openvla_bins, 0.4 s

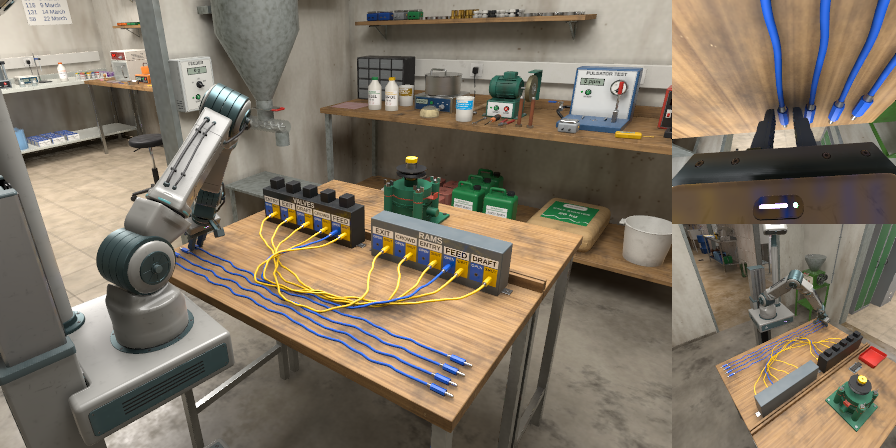R -446 66 1475, -36 68 64, -63 33 -71, 22. Base. Camera 664, -4 -91 -41

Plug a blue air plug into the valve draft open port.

128 129 129 128 128 128 1 128 128 128
